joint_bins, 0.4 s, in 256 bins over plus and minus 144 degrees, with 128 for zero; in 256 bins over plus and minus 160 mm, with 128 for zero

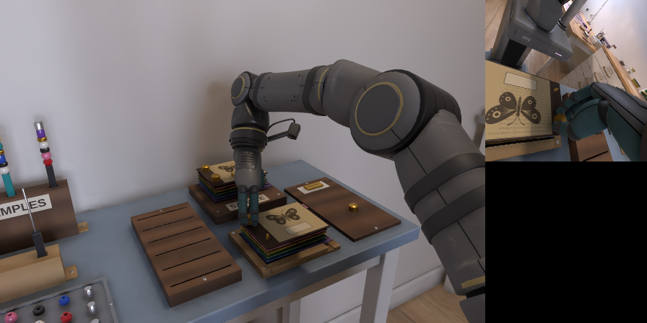R joints 26 53 30 54 1 106 -136, 497 -38 58, 0 0 -100, -72 69 0, 9, tips 13 28 104, 20 50 105, 5 51 105. Torso joints 425. Base. Camera 48 268 399, 77 -50 -40, -55 -84 -2

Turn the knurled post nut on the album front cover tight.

135 119 127 143 140 111 145 0 128 128 128 128 128 128 128 128 128 128 128 128 128
